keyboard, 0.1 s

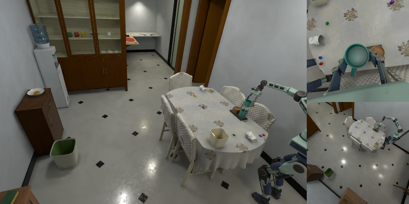R 1224 1029 1651, -39 90 -16, -38 0 93, 71. Base. Camera 2031, 3 55 83, 100 -6 0

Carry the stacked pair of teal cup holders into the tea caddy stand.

> a1 f1 x10
